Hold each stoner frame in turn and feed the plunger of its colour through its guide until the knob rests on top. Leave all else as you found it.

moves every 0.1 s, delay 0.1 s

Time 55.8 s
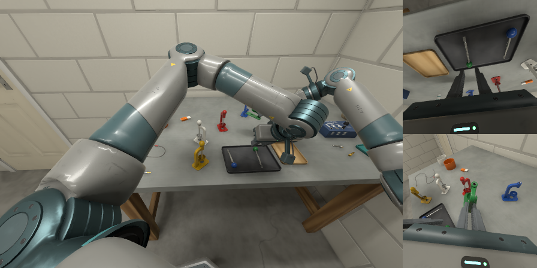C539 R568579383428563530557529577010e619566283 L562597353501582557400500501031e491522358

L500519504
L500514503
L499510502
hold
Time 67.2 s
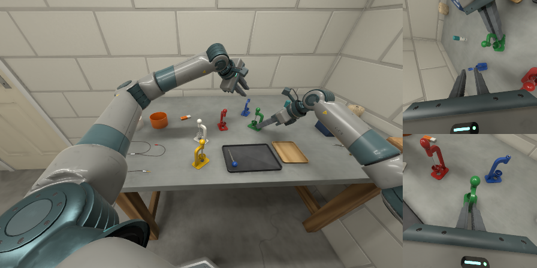C539 R577602392460577550578500563010e623575279 L558566414561565545463574443024e439551368

L500510511481489495500
L500510511481490495500
L500509510481490496500
L500508509481490496500
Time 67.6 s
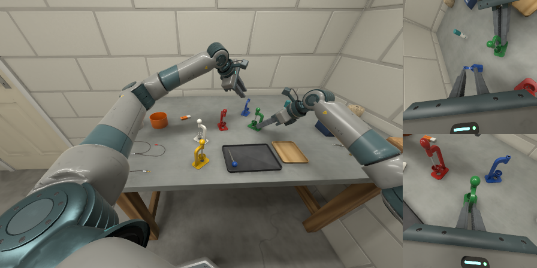C539 R577602392460577550578501563010e623575279 L558570419560571536476559423024e442552369

L500508508481489496500
L500507508481489495500
L501507507481489495500
L501507507481489495500
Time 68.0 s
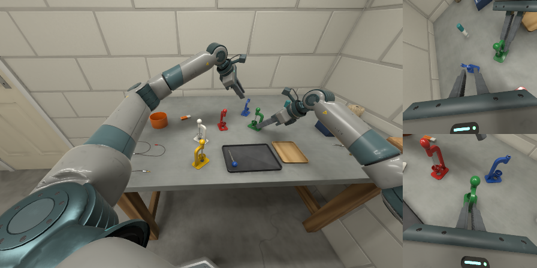C539 R577602392460577550578501563010e623575279 L558573422560576526490540409024e447553369

L501507506481490496500
L501507504481490496500
L502506503482490496500
L503507502485491496500
